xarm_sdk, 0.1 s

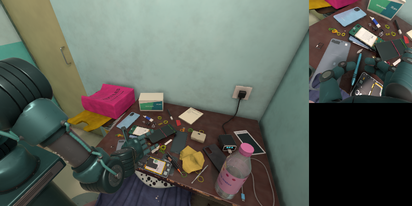R 329 -432 50, 71 29 -64, 54 -81 24, 20, tips 0 -21 128, 35 102 130, 12 17 131, -12 17 131, -35 101 131. Camera -33 -712 621, 74 34 -58, 38 -92 -5
arm.set_servo_cartesian([329.1, -432.2, 50.4, 159.5, -46.7, 49.2])
arm.set_gripper_position(133)
arm.move_thumb(0.0, -20.5, 128.2)
arm.move_index(34.5, 101.8, 129.8)
arm.move_middle(11.5, 17.4, 130.5)
arm.move_ring(-11.5, 17.4, 130.5)
arm.move_little(-34.5, 100.6, 131.0)

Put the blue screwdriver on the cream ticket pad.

arm.set_servo_cartesian([330.1, -430.3, 32.3, 159.6, -46.7, 49.1])
arm.set_gripper_position(131)
arm.move_thumb(0.0, -20.0, 128.2)
arm.move_index(34.5, 102.6, 128.9)
arm.move_middle(11.5, 17.2, 130.7)
arm.move_ring(-11.5, 17.2, 130.7)
arm.move_little(-34.5, 102.8, 128.8)
